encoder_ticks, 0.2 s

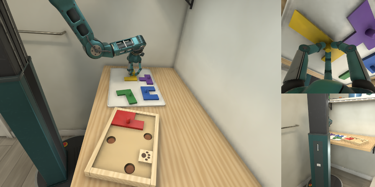R joints -7 19 81 39 -92 104, 489 121 892, 0 0 -100, -4 -100 0, 18, tips 0 -17 152, 15 9 152, -15 9 152. Torso joints 788. Base. Camera 142 -694 1319, 38 74 -56, 91 -41 9
1967,2265,2972,2495,1006,3229,18,0,-17,152,15,9,152,-15,9,152,788,0,0,2048

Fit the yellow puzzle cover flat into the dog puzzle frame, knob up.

1967,2265,2971,2495,1006,3229,13,0,-13,152,11,7,152,-12,7,152,788,0,0,2048
